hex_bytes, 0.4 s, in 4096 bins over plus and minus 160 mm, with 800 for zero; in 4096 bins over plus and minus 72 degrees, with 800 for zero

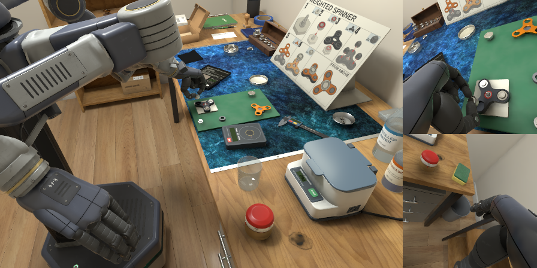R -184 407 247, 0 100 0, 97 0 -26, 96, tips 15 -12 123, 21 106 124, 4 106 125, -13 107 122, -28 104 102. L -42 542 847, 17 98 -5, -71 9 -69, 2, tips 18 -34 106, 19 -57 108, 7 -45 64, -10 -41 57, -22 -41 52. Base. Camera 594, -3 65 76, 100 5 0

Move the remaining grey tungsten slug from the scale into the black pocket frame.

8008008008008008000008008008008008008008008008008008008008008008007EC8038CF800800800FFF800800800800800800800800800800800800800800800800800800
